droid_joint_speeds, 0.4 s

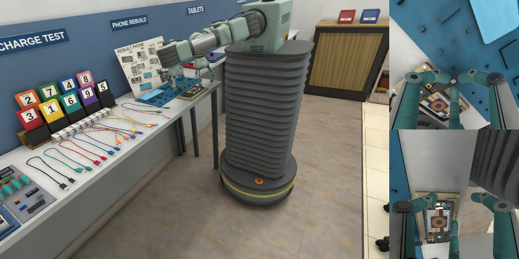R joints 79 -6 -94 95 -128 105 94, 337 134 850, -12 0 -99, -90 42 11, 74, tips 0 -45 147, 39 23 146, -39 23 146. L joints 72 53 -85 115 -138 99 27, 457 260 837, 10 -2 -100, 99 -8 10, 16, tips 0 16 132, 14 -7 132, -14 -7 132. Torso joints 349. Base. Camera -328 1200 1310, 49 -68 -54, -84 -54 -8

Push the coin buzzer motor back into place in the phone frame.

[-0.10, -0.03, 0.10, -0.12, 0.15, -0.12, -0.24, 0.47, 0.000, 0.000, 0.000, 0.000, 0.000, 0.000, 0.000, 0.000, 0.000, 0.00, 0.00, 0.00, 0.00, 0.00, 0.00, 0.00, 0.99, 0.000, 0.000, 0.000, 0.000, 0.000, 0.000, 0.000, 0.000, 0.000, 0.000, 0.000, 0.000, 0.000]
